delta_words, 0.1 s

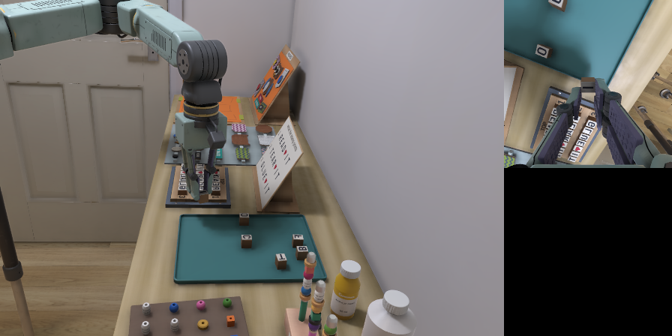R -76 416 750, 0 100 0, -88 0 -47, 18. Base. Camera 493, 3 44 90, 100 -6 0

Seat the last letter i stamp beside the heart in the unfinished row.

R right 6 up 1 away 57 cw 8 close 8 B500500500
